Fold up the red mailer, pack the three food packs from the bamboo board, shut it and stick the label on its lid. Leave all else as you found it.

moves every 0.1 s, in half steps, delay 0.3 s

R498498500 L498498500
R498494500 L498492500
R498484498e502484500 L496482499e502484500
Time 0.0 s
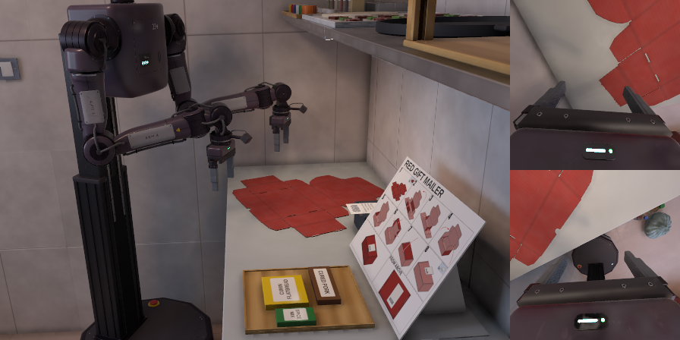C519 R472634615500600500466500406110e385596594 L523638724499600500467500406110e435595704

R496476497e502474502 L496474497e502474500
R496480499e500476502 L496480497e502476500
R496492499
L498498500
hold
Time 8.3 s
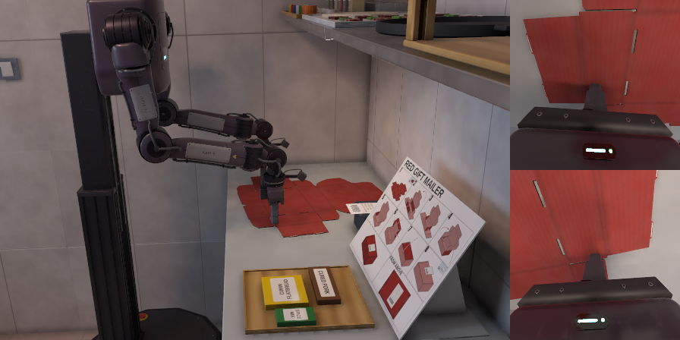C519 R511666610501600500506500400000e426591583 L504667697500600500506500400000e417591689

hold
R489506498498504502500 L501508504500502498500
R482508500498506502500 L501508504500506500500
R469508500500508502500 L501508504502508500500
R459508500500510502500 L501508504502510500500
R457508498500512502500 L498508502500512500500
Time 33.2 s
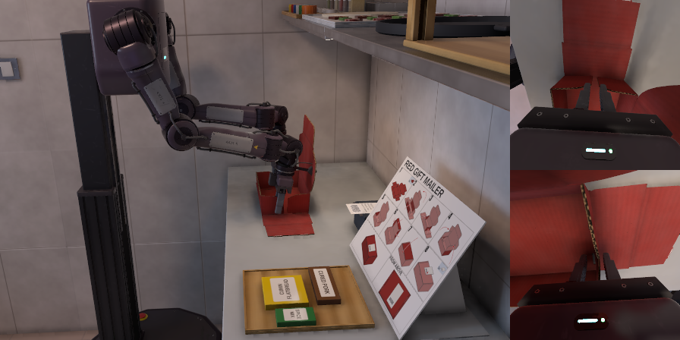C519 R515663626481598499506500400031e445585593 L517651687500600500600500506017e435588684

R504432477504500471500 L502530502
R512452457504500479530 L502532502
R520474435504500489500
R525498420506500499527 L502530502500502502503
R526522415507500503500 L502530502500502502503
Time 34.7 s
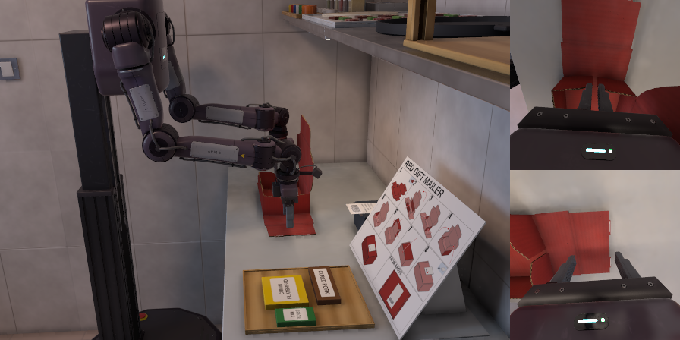C519 R522657596502600507506507400074e433590583 L518653686501600501600499507011e436587683

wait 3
R505502503
hold
R503500504 L495526503498502502500
R503500504
hold
R502504502
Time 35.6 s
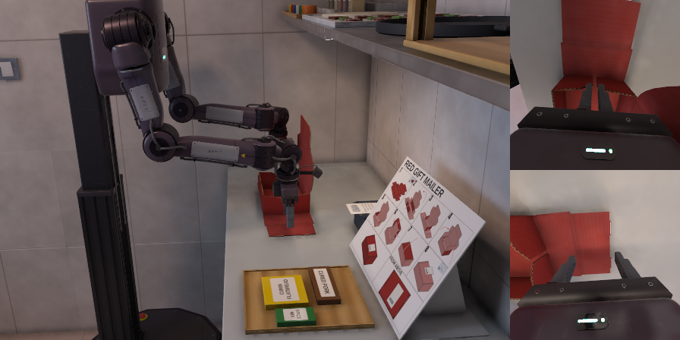C519 R522658596502600507506507400074e434590583 L518653686501600501600499507011e436587683

R506530501
R511554502
R509544502
R505520505
R501506514
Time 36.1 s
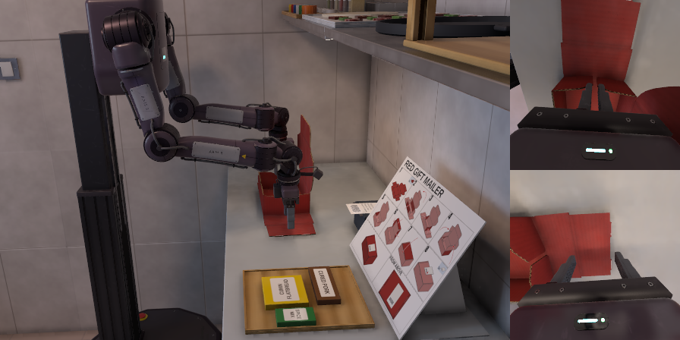C519 R523662596501600507506507400074e436589582 L518653687501600501600499506011e436587683

R498500521
R499498516
R499490515
R499474516
R498460523
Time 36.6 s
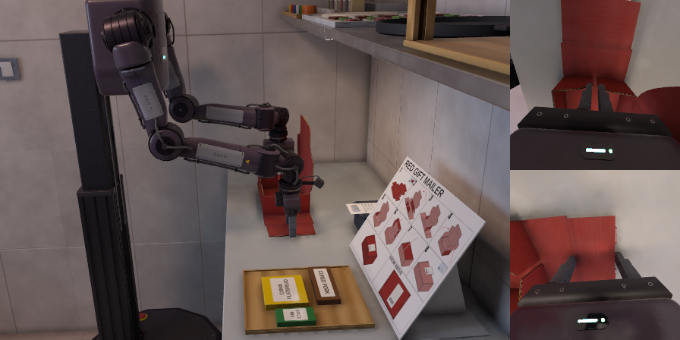C519 R524666598502600506506506400076e437589581 L518653687501600501600499506011e436587683

R498454533
R500456541
R500462549
R499474545
R501506496
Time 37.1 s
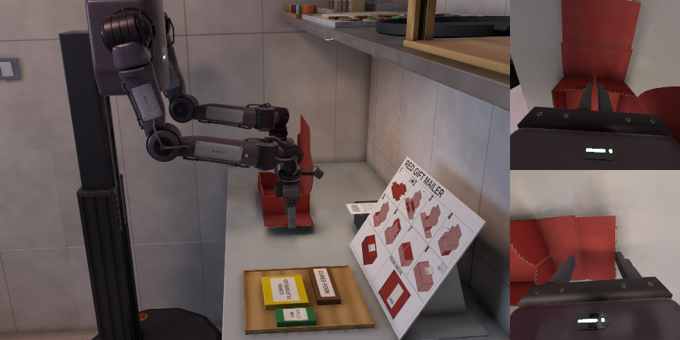C519 R524657600502600505506505400076e435589583 L518653687501600501600499506011e436587683

R503538446
R502560451
R502562481
R501520516
R500472541498500500500
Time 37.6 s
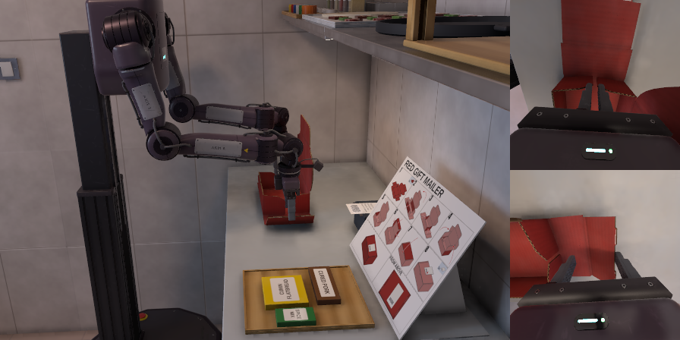C519 R524658599501600506506506400074e436589583 L518653687501600501600499506011e436587683

R498456549492500500500
R497464554487500498460
R497484537492500500460
R499496515498500500460
hold
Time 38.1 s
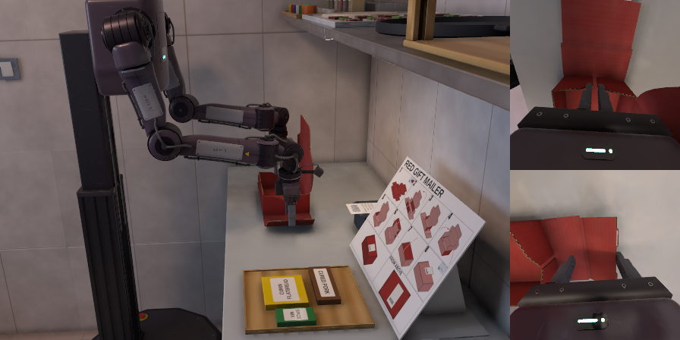C519 R524658603502600503506503400075e436589583 L518653687501600501600499506011e436587683

hold
hold
hold
hold
R501502504500500502460
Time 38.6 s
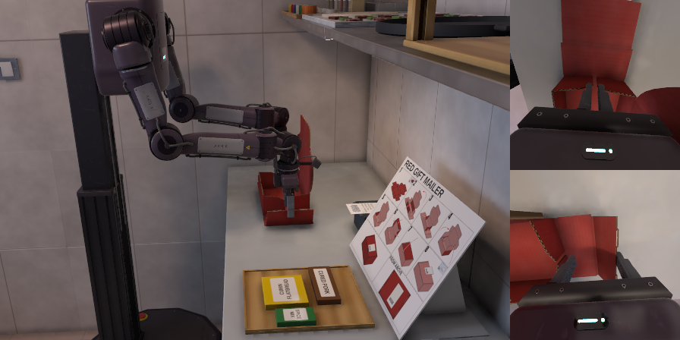C519 R523655607502600499506499400075e437589582 L518653687501600501600499506011e436587683

R501502504500500502460
R501502504500500500460
R500504502500500500473
hold
hold
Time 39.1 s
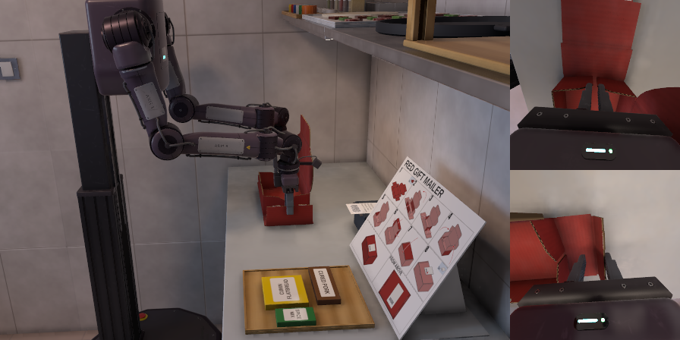C519 R523655607502600500506499400020e437589583 L518653687501600501600499506011e436587683

hold
hold
R501480514504500497500
R500460518503500495500
R499454527502500491500
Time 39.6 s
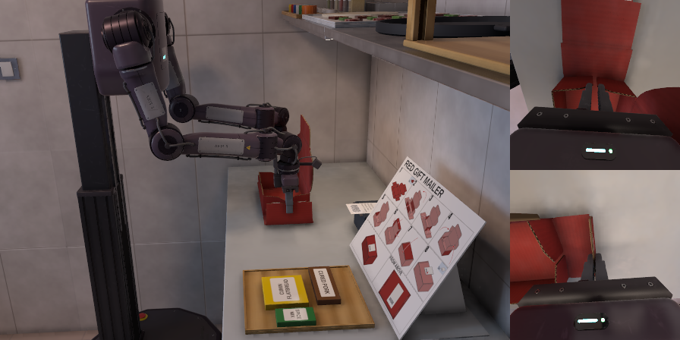C519 R523655606502600499506499400003e437589582 L518653687501600501600499506011e436587683

R500456533504500489500
R500458539504498491500 L496528501
R499464545504498491500
R498472549504500491500
R498478551504500491500
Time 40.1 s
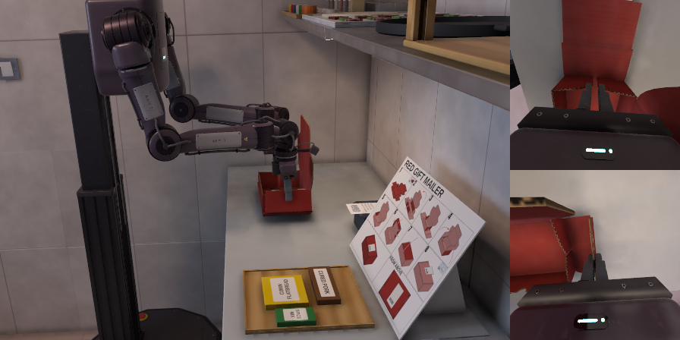C519 R523644611506600498505498400003e435589582 L518653687500600501600500506011e436587683

R497486556504498491500
R497492554504498491516
R497500535
hold
hold
